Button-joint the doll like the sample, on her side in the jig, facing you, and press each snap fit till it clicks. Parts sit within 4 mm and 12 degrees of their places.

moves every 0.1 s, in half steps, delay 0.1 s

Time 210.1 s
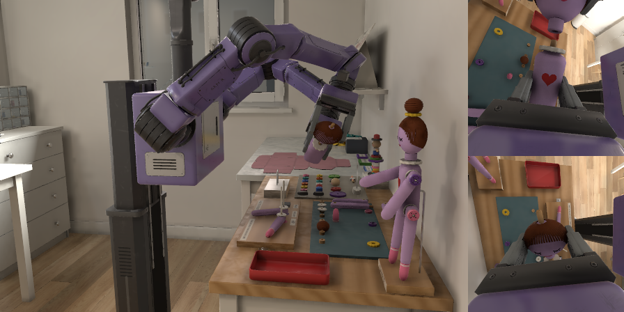C510 R559542534467588467406469512073e509482504 L557558561463564433408464517051e531491661

R499500502500502500500
hold
hold
R498504504
R499506506501500498500
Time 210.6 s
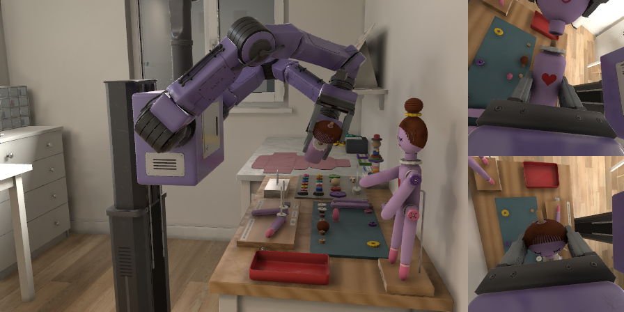C510 R559542534466588467406469513073e509481505 L557558561463564433408464517051e531491661

R499508508
R499506508
R498506510
R500506511
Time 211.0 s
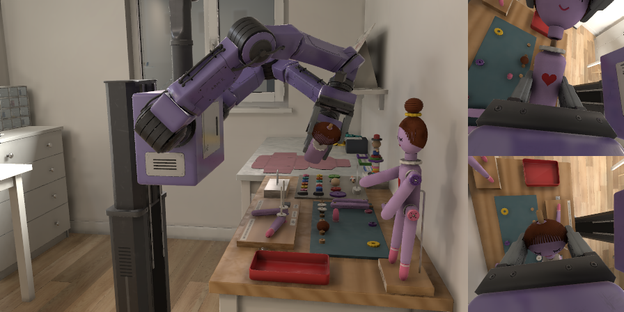C510 R559543536467589467406470513073e509482505 L557558561463564433408464517051e531491661

R500506511
R500506509
hold
hold
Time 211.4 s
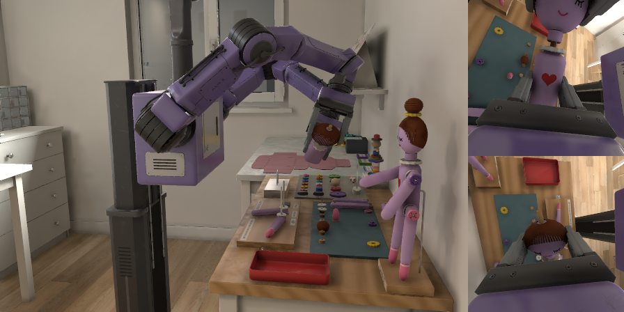C510 R559544537467588467406470513073e510482506 L557558562463564433408464517051e531492661

R498502504 L500498496500500500500
hold
hold
R498506510
R498510519
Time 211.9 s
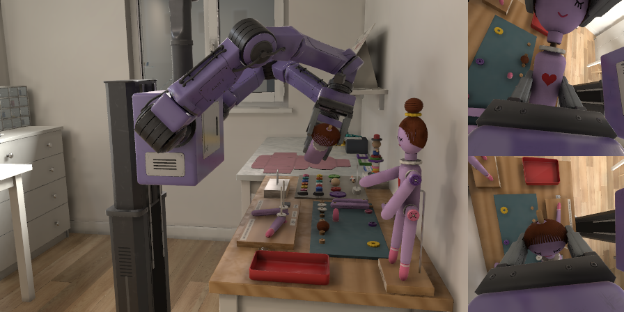C510 R559544537467588467406470513073e510482507 L557558561463565433408464517051e531491661

R497514527
R497516531
R495516531
R497514527
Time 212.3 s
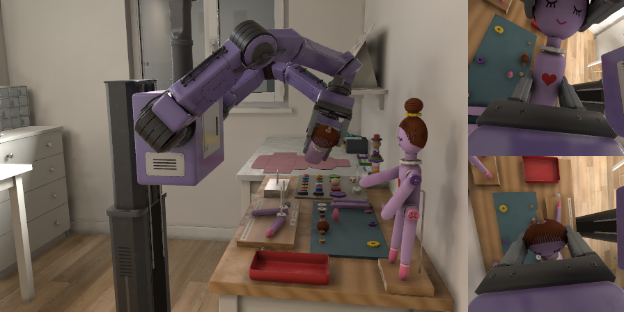C510 R559546540467588466405470513073e510483509 L557559562463565434408464516051e531492661

R496512524
R495510522504502500500
R494506513 L497488483
R496500505
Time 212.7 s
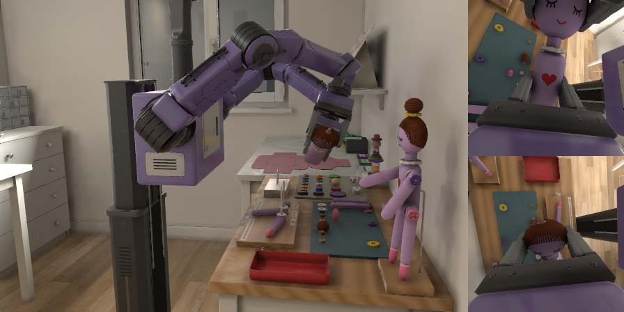C510 R559546541467588465405470513073e511483510 L557560563463565434408464516051e531492662

R496496498
R498496495
R499498497
hold
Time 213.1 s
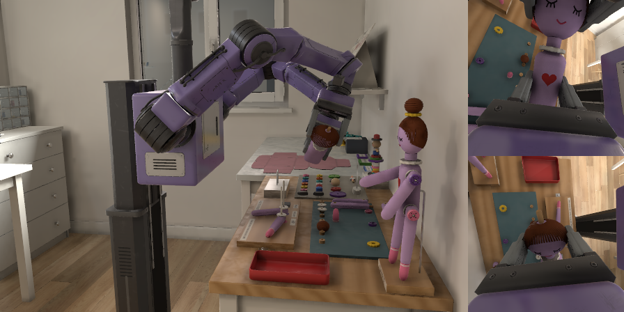C510 R558545539467588467406470513073e510482508 L557558562463565433408464516051e531491661

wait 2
R500498500
R500496496
R500496496
hold
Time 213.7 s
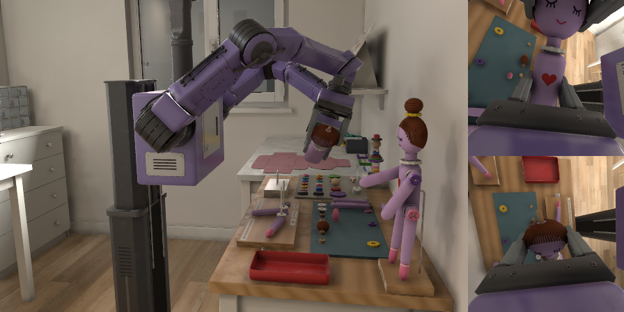C510 R559545539467588467406470513073e510482508 L557558561463565433408464516051e531491661

hold
hold
hold
R500498500500500500514
hold
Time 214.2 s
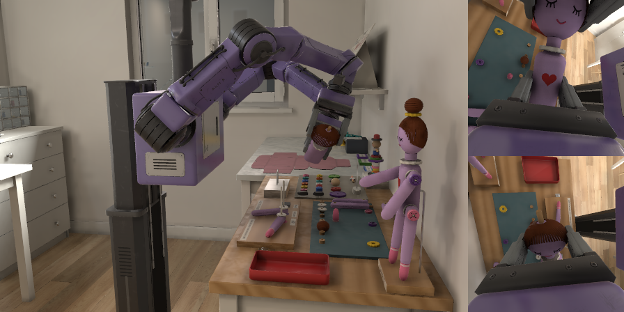C510 R559545538467589467406470513079e510482507 L557558561463564433408464516051e531491661

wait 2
L500502504
L499508513
R502496501 L497520531
R505488504 L496534557
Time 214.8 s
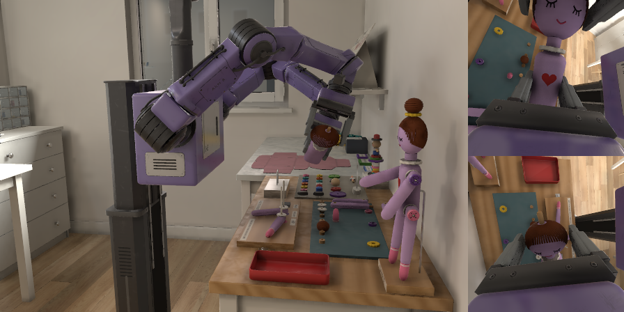C510 R559545538467589467406470513087e510482507 L557559562463564433408464516051e531492661

R510480507501502498500 L494544576
R516474507 L493550584
R524492495503506493500e507508494 L493544574
R532528477506512487500e513516466 L494534552
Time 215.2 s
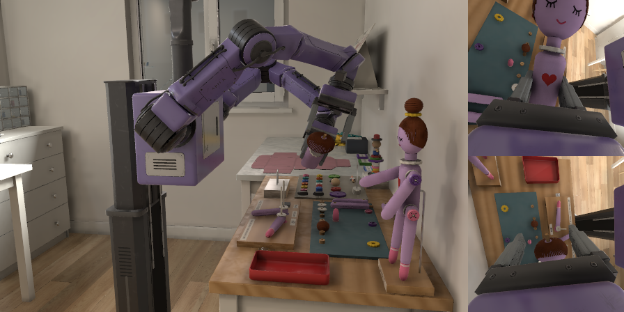C510 R560542539467589468406470514087e510482509 L556566574463564433408464516051e528495669

R538568454509518480500 L498520530
R541596437511520476500 L500508511502500501500
R542608431511522474500
R542612431513524475500
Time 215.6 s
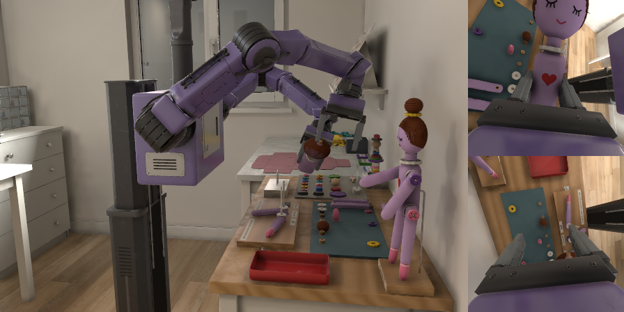C510 R567551533474593474405479522087e512485501 L556570581463564433408464516051e525498674

R544612432513524475500e510540423
R544614432515524476500e509546425
R544614430515524476500e508550429
R543614429516526479500
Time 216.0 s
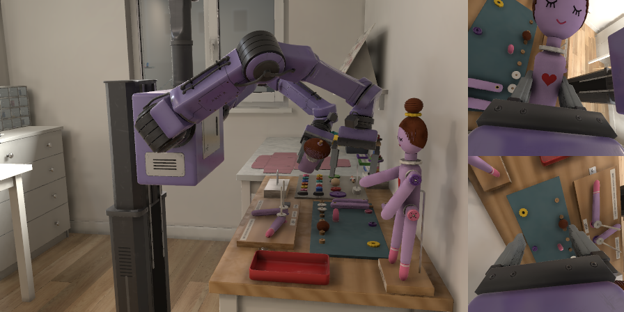C510 R574571521485598485407491535087e514492487 L556570581463564433408464516051e525498674

R538610434515524481500
R535602441514522482500
R529582456511516485500
R518558471509510491500
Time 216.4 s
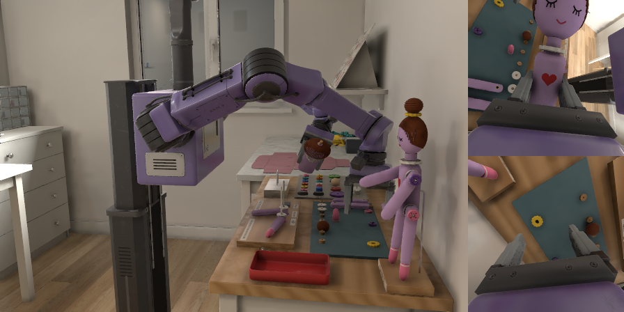C510 R581591509496600496412498548087e515501477 L556570581463564433408464516051e525498674

R508532486
R502514495502502496500
hold
hold
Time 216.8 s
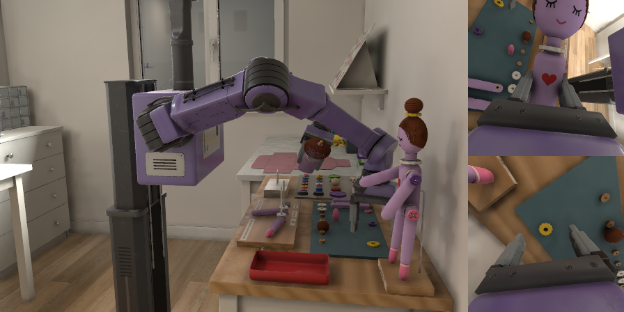C510 R584599505500600500414500551087e516506475 L556570581463564433408464516051e525498674

hold
R500508500500500500460
R500516500500500500460
R500528500499500502471e507522499
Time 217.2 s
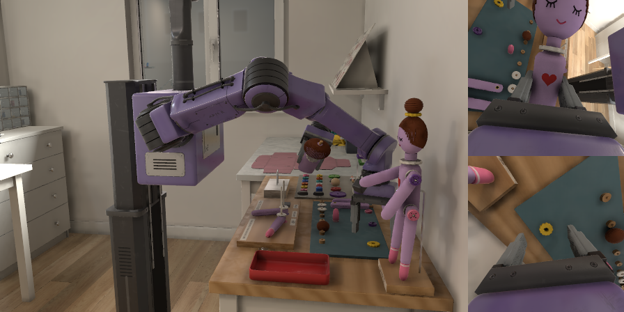C510 R584600505501600500414500552067e515506475 L556570581463564433408464516051e525498674

R500534500
R500532500
R500522500
hold
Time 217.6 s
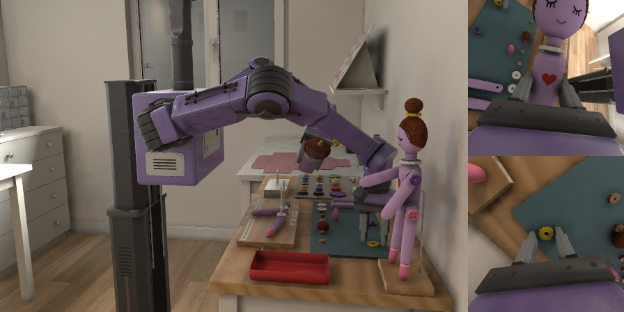C510 R584605505500600500414500552038e517509475 L556570581463564433408464516051e525498674

hold
hold
R500500500501500498462
hold
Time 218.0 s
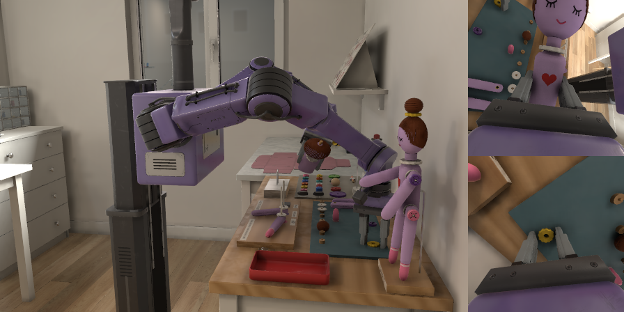C510 R584606505500600500414500552038e517510475 L556570581463564433408464516051e525498674

hold
hold
R498498499
R498490499
R498478504502502501500
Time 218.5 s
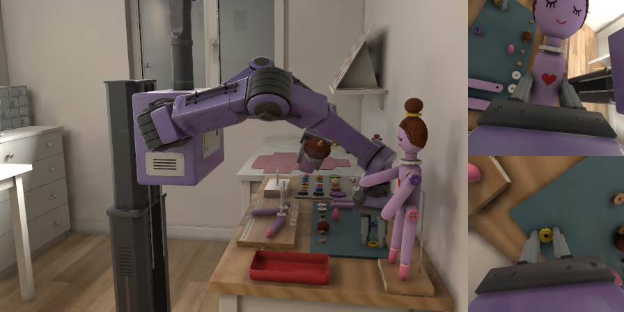C510 R584606505500600500414500552028e517510475 L556570581463564433408464516051e525498674

R493452516512508503500
R483428532523514503500
R470406552539524506500
R461392568551530509500
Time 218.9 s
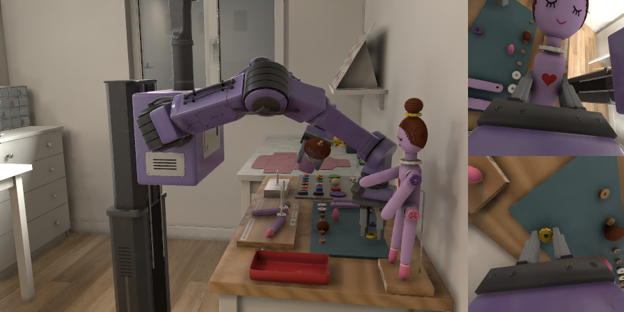C510 R583599507500600506417496555028e515506473 L556570581463564433408464516051e525498674

R456384579557534515500e449482442 L498500499
R455380581560536518500
R453378580560534522500
R455374581561534525500
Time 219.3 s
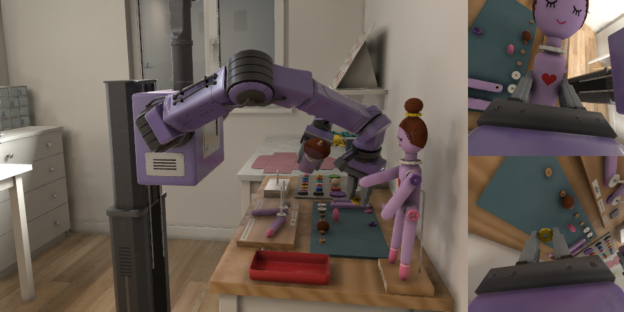C510 R575579520498593537430472566028e506502463 L556570581463564433408464516051e525498674

R453374580562530528500
R456376579561528530500
R458388573555524529500
R465406568548520526500
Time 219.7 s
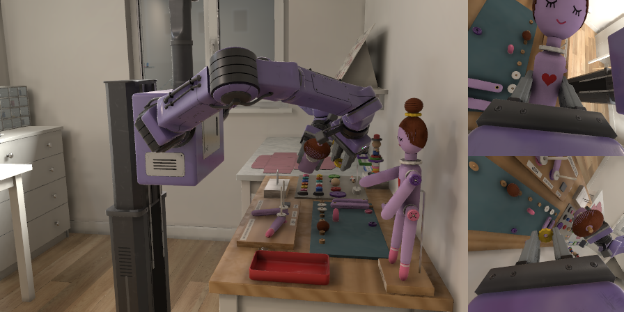C510 R567557534495572569450439561028e498501456 L556570581463564433408464516051e525498674

R476440555533512519500
R486470537519506511500
R494490519508502506500
R497498507504502502500
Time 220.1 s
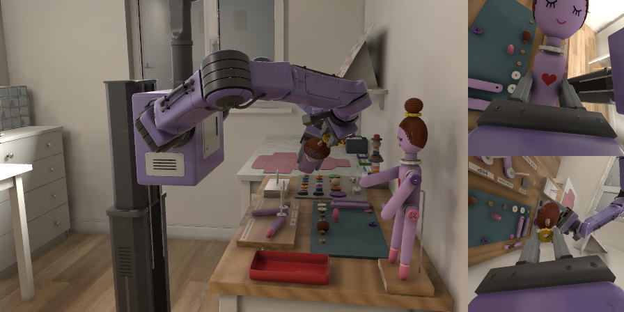C510 R562544545494554584464421549028e496502454 L556570581463564433408464516051e525498674

hold
R500500500
hold
hold
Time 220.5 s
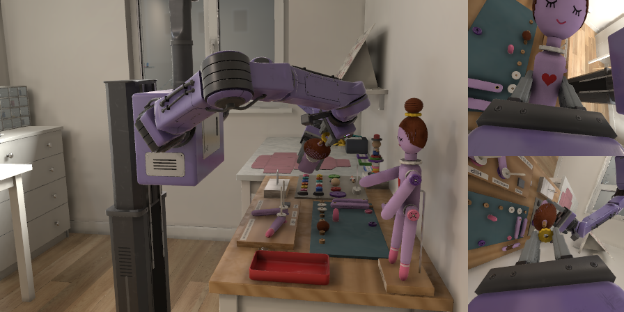C510 R562544546495553585465420548028e496502453 L556570581463564433408464516051e525498674

R495504502e500508496
R488508503
R482510505500498500500
R482512505
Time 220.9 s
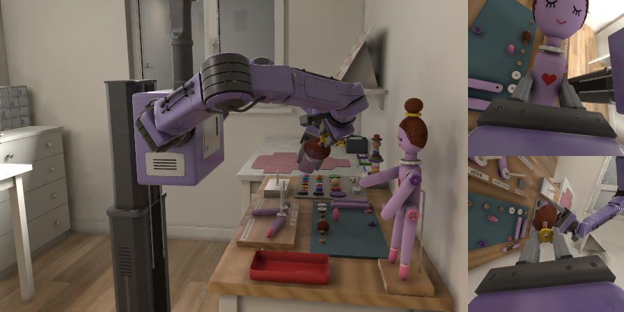C510 R561545546495553585465420548028e496503453 L556570581463564433408464516051e525498674

R488510508
R494508508499500502500
R498506510
R499508513
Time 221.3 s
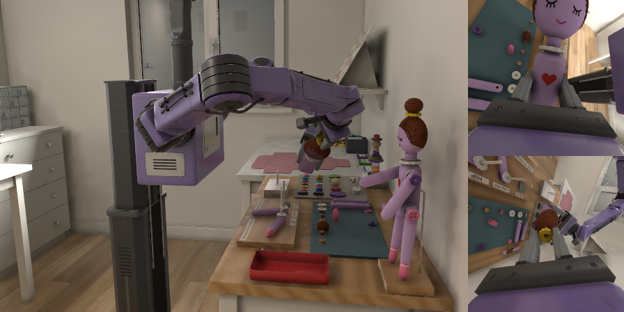C510 R559547547494553584465420548028e495503452 L556570581463564433408464516051e525498674

R498510514
R499510517
R500508515
R499506513
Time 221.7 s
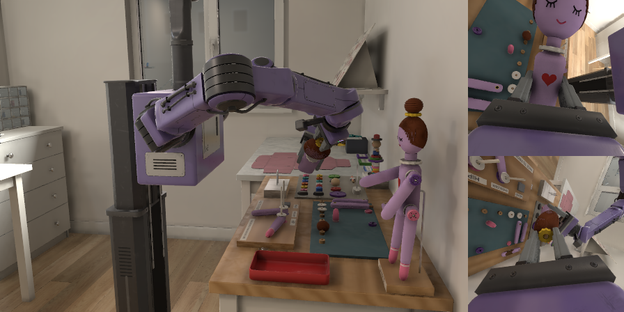C510 R559549550494553584465420548028e497503453 L556570581463564433408464516051e525498674

R499504508
hold
hold
hold
R500500500500500500516
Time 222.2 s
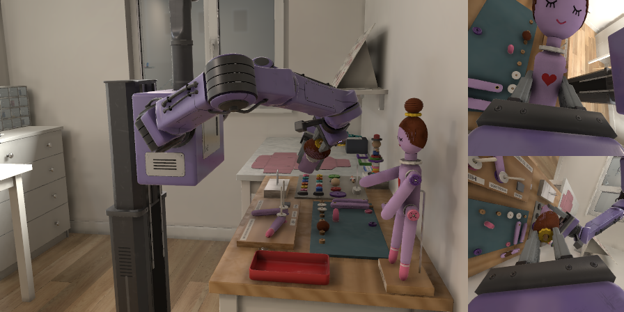C510 R559549551494553584465420548028e497503454 L556570581463564433408464516051e525498674

hold
hold
hold
R500498496
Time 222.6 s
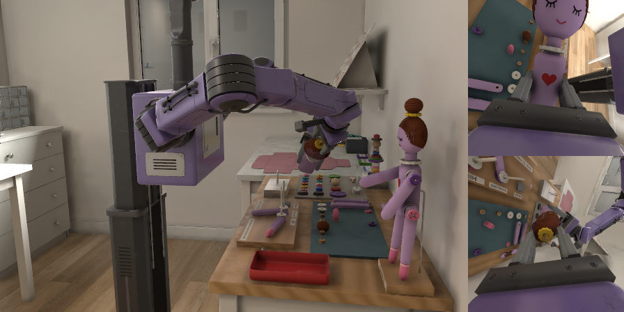C510 R559549551494553584465420548044e497503454 L556570581463564433408464516051e525498674

R500494489 L502500501
R500496471497498497500
R496506450489494491500
R490526423477488483500 L499498502
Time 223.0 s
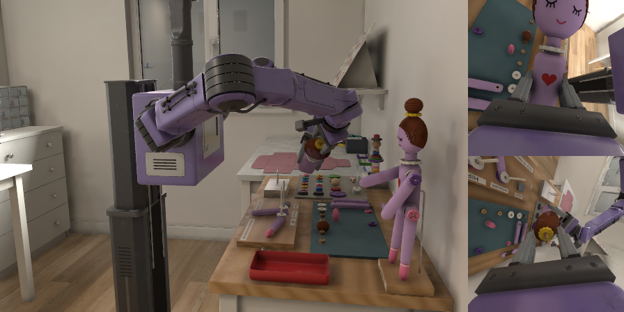C510 R559549550494554584465420548044e497503453 L556570581463564433408464516051e526498673

R485552406465482476500
R484576403455474469500
R486592415446466465500 L500500500
R491600437441460465500e506480516
